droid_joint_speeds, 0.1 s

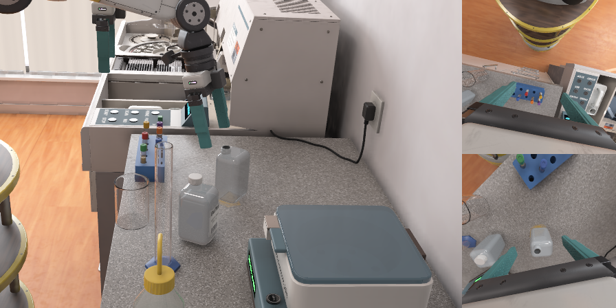R joints -12 39 -3 69 -18 61 39, 755 -100 155, 24 -10 -97, 39 92 0, 110. L joints -17 9 0 98 -9 76 19, 507 79 256, 0 0 -100, 0 100 0, 110. Camera 667 -1291 672, 10 90 -43, 100 -8 6

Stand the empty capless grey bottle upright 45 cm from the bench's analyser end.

[-0.02, 0.32, -0.15, -0.20, 0.02, -0.06, 0.40, 0.00, 0.00, 0.00, 0.00, 0.00, 0.00, 0.00, 0.00, 0.00]
